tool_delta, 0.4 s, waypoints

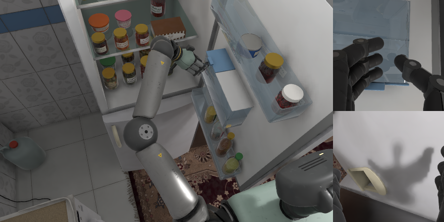R 558 605 548, -72 62 -31, -69 -69 23, 126, tips 0 -75 145, 23 74 147, 0 74 147, -23 74 147. L 172 786 692, 72 65 24, -32 0 95, 15, tips 0 17 144, 23 -15 146, 0 -15 146, -23 -14 146. Camera 1205, 3 86 51, 100 -4 0

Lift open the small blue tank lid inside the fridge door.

R500498498 L472499485500500500501t500500501i500499500m500500500r500499501
